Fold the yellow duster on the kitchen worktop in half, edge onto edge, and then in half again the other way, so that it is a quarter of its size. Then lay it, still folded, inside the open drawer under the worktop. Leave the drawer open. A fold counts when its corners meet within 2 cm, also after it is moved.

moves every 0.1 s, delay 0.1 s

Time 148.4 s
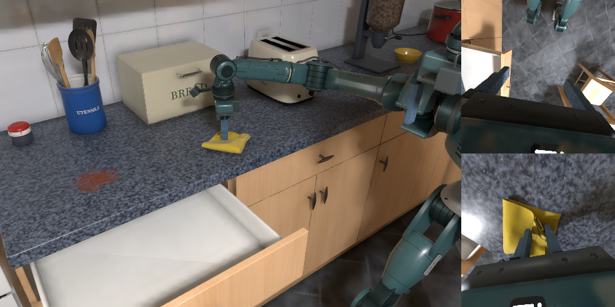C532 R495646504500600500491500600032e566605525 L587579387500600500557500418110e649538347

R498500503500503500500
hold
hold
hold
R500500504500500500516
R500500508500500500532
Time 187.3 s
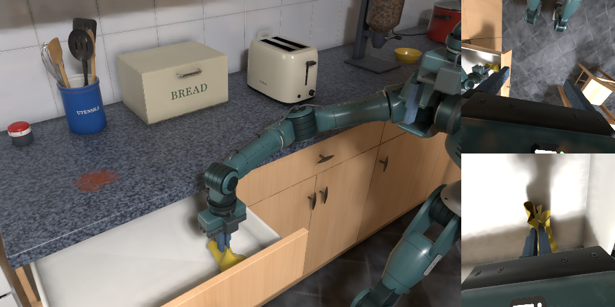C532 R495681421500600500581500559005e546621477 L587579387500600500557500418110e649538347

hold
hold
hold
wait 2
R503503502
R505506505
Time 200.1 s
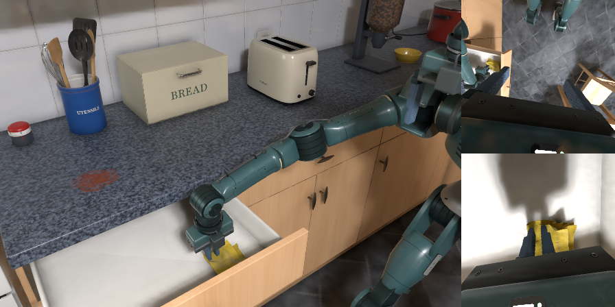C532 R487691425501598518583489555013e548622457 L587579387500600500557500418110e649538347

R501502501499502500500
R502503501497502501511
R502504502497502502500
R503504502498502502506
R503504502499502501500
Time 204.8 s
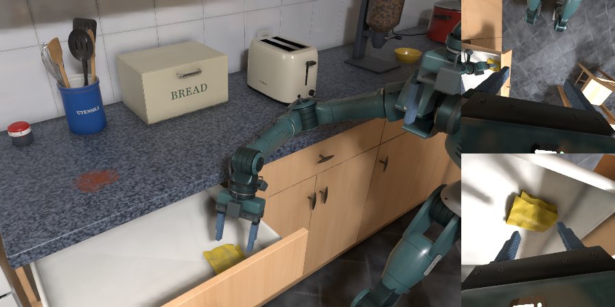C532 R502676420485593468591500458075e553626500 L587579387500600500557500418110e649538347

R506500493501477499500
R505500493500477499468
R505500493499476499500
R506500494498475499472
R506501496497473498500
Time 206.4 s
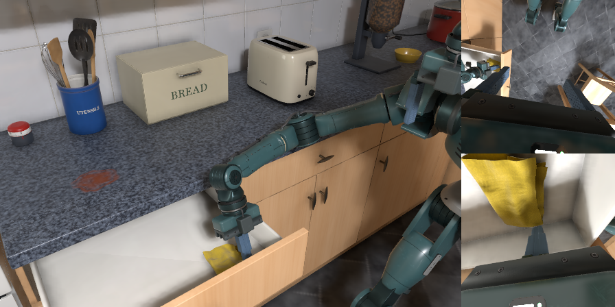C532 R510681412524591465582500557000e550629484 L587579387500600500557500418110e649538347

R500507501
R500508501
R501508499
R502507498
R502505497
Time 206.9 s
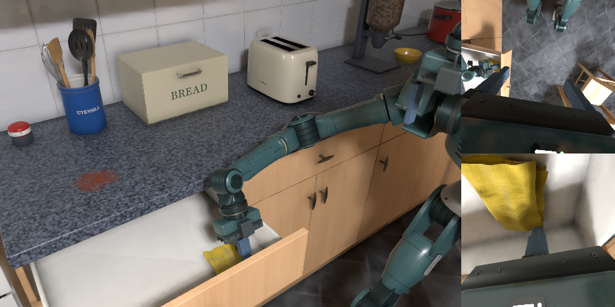C532 R511685412523591465583501556000e551631485 L587579387500600500557500418110e649538347

R502504497
R502503497
R502502498
hold
hold
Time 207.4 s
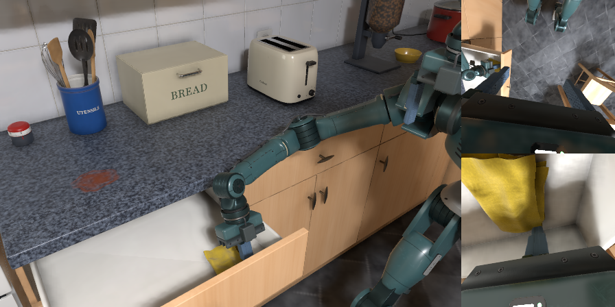C532 R512687410523591465583501556000e551632484 L587579387500600500557500418110e649538347

hold
R500502499
R501504498500500499500
R502505497
R502505497
R502505497
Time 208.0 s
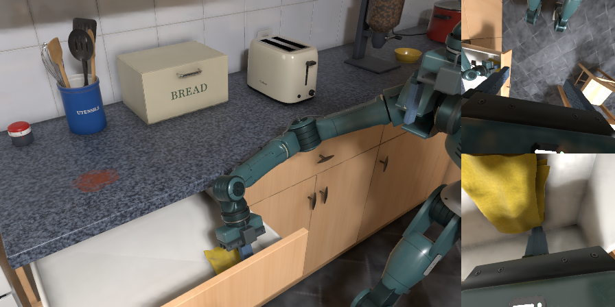C532 R512688409524591465583500556000e551632483 L587579387500600500557500418110e649538347

R502504497
hold
hold
R500500500
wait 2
R501501500
R501503499
hold
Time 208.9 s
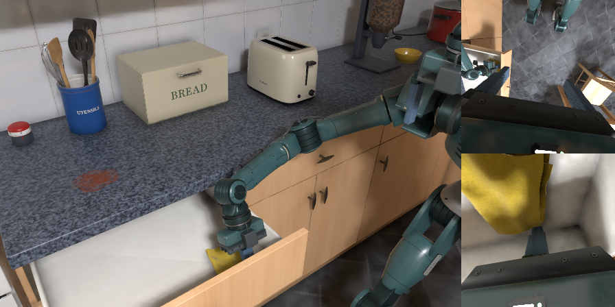C532 R513690408524591465583500556000e551633482 L587579387500600500557500418110e649538347

R500503499
R500503500
R501504500
R500503500
R500500500
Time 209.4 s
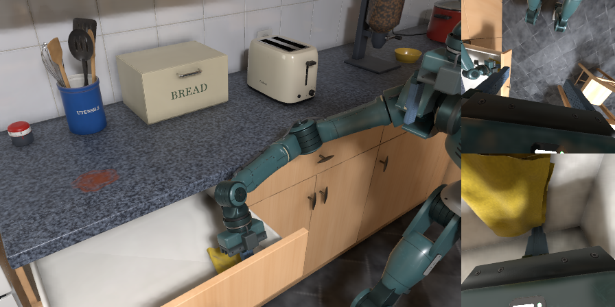C532 R513691408524591465583500556000e552634482 L587579387500600500557500418110e649538347

hold
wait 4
R500493500
R500485501
R498481503
R496480506500500500510
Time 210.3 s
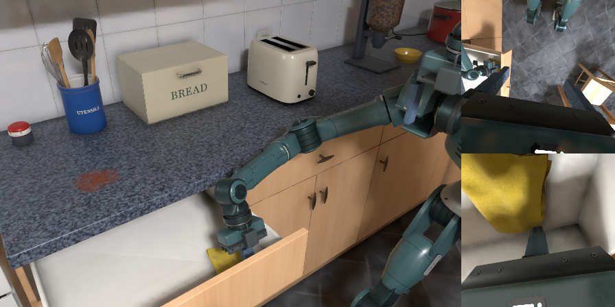C532 R513688408524591465583500556000e551633483 L587579387500600500557500418110e649538347

R493480508500502500509
R491481511501505499523
R490484511503511499500
R489488509504518499523
R491493507504523500500
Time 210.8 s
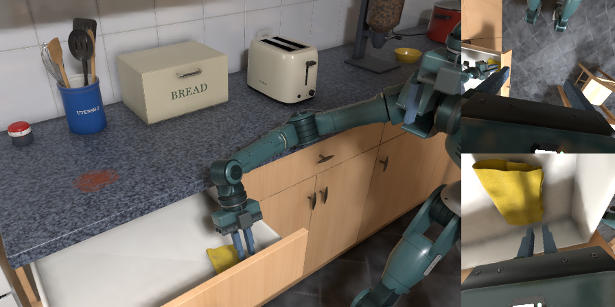C532 R509678413521591465587498549022e550629486 L587579387500600500557500418110e649538347

R493496506504526502518
R494498505503528502500
R494499505502528502517
R494500506501528501500
R494500507501528501517
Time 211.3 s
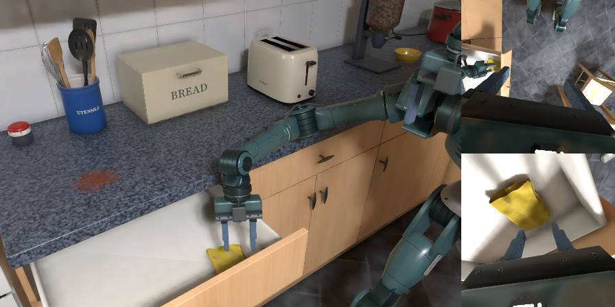C532 R505676416502594465600499502058e552628494 L587579387500600500557500418110e649538347

R494501508500528501500e504496513
R494501508499526501500
R496501505499517501500
hold
hold
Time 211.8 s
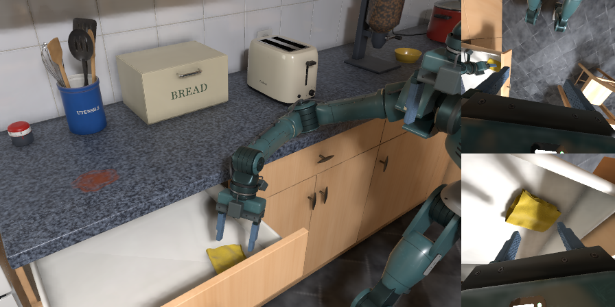C532 R502676420484593468590501457075e554627500 L587579387500600500557500418110e649538347

hold
R503483502
R507466504
R510457506
R511457507500500499500
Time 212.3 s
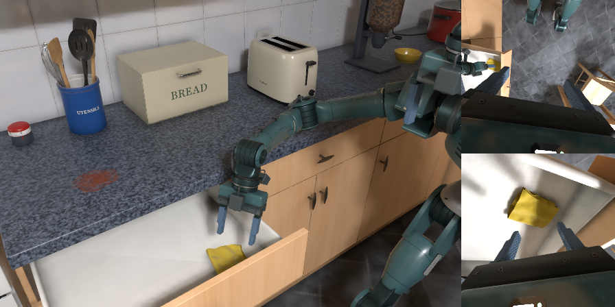C532 R503669421484593468590501457075e554624502 L587579387500600500557500418110e649538347

R513458507
R516459506500501499500
R519460507500502500500
R521461507500503500500
R524462507500503499500
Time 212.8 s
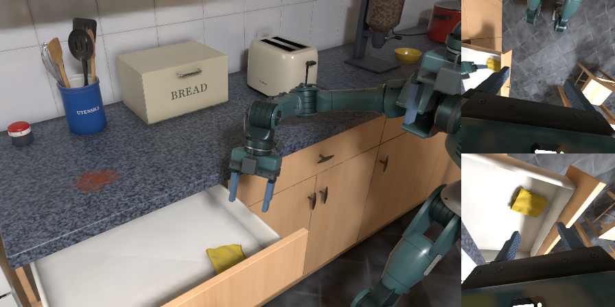C532 R511646425483593468589500455075e554617507 L587579387500600500557500418110e649538347

R524466507500503499500
R515480505500502499500
hold
R500500500
hold
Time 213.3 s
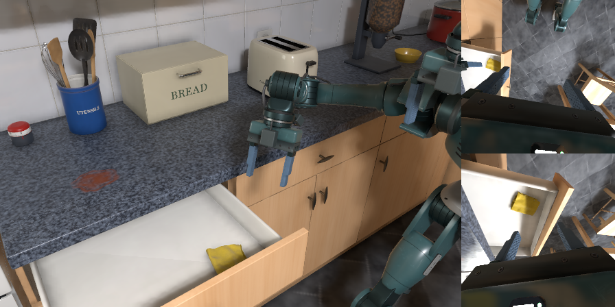C532 R520632428483593469587500451075e554612509 L587579387500600500557500418110e649538347

hold
hold
R499500499
hold
R500500500
hold
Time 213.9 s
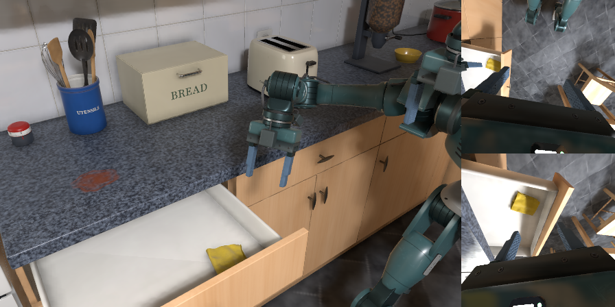C532 R520632428483593469587499451075e554612509 L587579387500600500557500418110e649538347

hold
hold
hold
hold
hold
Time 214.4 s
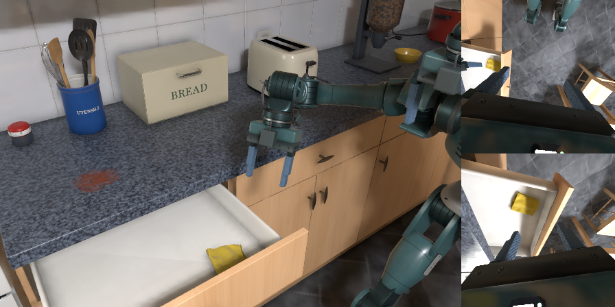C532 R520632428483593469587499451075e554612509 L587579387500600500557500418110e649538347

hold
hold
hold
hold
hold
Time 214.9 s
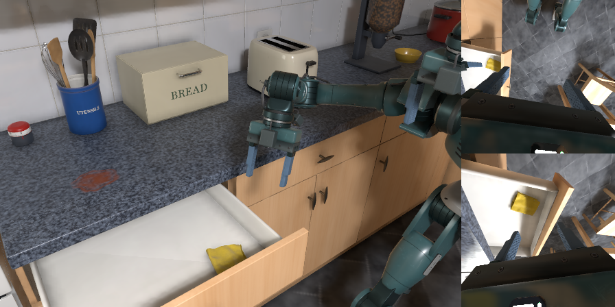C532 R520632428483593469587499451075e554612509 L587579387500600500557500418110e649538347

done
